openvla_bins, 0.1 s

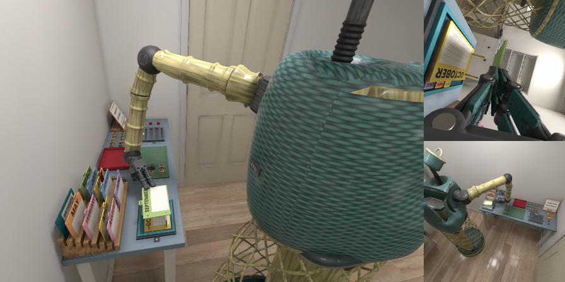R -277 201 968, 56 56 -61, 13 -79 -60, 3. Base. Camera 1596, 8 -86 -50

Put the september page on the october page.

129 132 130 128 128 128 0 128 128 128
